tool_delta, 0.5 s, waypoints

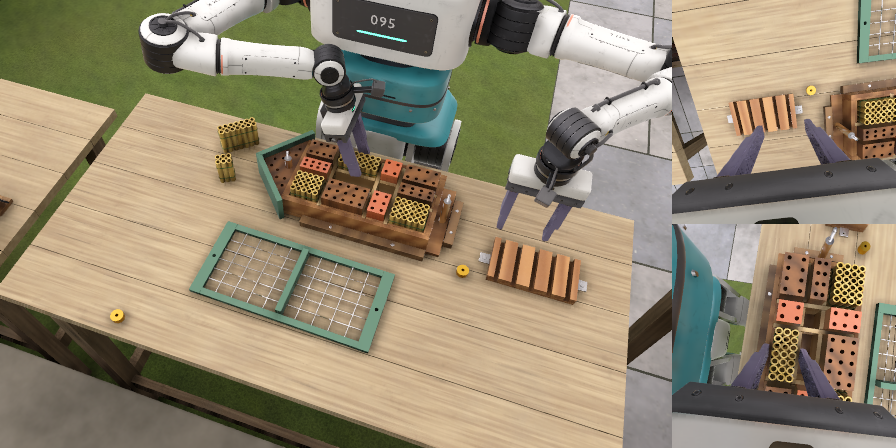R 58 954 811, 26 96 -9, -32 0 -95, 55. L 366 886 589, 0 100 0, -95 0 32, 75. Base. Camera 1029, 0 83 56, 100 -1 0

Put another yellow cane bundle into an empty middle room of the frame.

R483508437502500492493 L500500500 B500500500
